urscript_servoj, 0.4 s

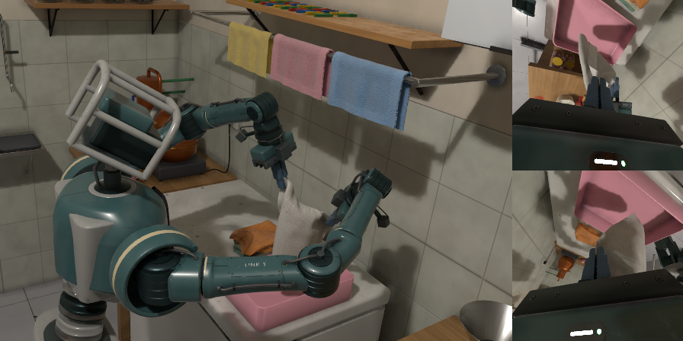R joints 95 33 -75 64 -62 86 82, 576 -121 274, 0 62 -78, -73 -53 -43, 2. L joints 117 4 -74 78 97 -101 0, 443 -66 385, 32 -11 -94, 93 23 29, 2. Torso joints 394. Base. Camera -287 -1049 927, 51 77 -39, 85 -52 8
servoj([1.6558, 0.5734, -1.3115, 1.1151, -1.0766, 1.4986, 1.4320]) # right
rq_move(251) # right
servoj([2.0429, 0.0646, -1.2952, 1.3642, 1.6874, -1.7686, 0.0038]) # left
rq_move(251) # left
set_torso([0.394])
set_base([0.000, 0.000, 0.0000])

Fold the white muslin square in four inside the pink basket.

servoj([1.7013, 0.5285, -1.3345, 1.0831, -1.1528, 1.5143, 1.3268]) # right
servoj([2.0556, 0.0379, -1.3373, 1.3603, 1.7318, -1.7750, 0.2387]) # left
rq_move(254) # left
set_base([0.000, 0.000, 0.0001])
